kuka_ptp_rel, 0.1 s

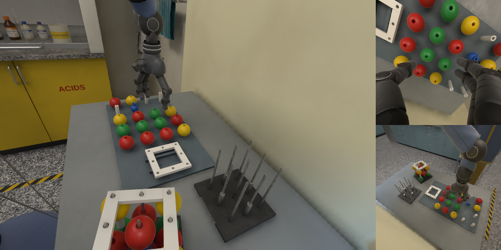R joints 116 10 -121 99 -61 21 57, 750 58 134, 0 -1 -100, -50 86 -1, 92, tips 0 -63 177, 15 51 178, -15 51 178. Torso joints 688. Base. Camera 628 -566 471, 34 74 -59, 93 -35 9

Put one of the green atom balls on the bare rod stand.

PTP_REL {A1 -0.61, A2 -0.91, A3 -0.31, A4 -1.07, A5 0.39, A6 -0.09, A7 -1.58}
GRIP(73.3)
SET_thumb({thumb_x 0.0, thumb_y 2.5, thumb_z 0.0})
SET_index({index_x 0.0, index_y -3.7, index_z 0.0})
SET_middle({middle_x 0.0, middle_y -3.7, middle_z 0.0})
